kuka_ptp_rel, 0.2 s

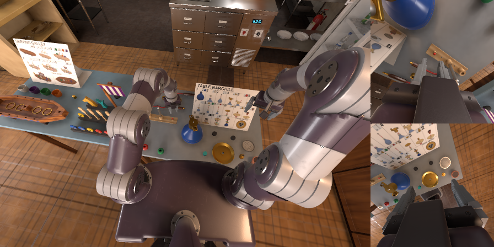R joints 22 1 22 113 0 36 -1, 378 -317 397, 13 -5 -99, -36 -93 0, 94. L joints -10 56 21 67 1 36 -154, 533 100 167, -1 -1 -100, -28 96 -1, 30. Torso joints 774. Base. Camera 9 2 933, 49 2 -87, 4 -100 0

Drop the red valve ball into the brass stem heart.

R: PTP_REL {A1 0.03, A2 -0.07, A3 0.01, A4 0.07, A5 0.02, A6 -0.03, A7 -0.04}
L: PTP_REL {A1 1.41, A2 7.71, A3 -1.18, A4 -5.95, A5 -0.41, A6 -0.37, A7 5.62}
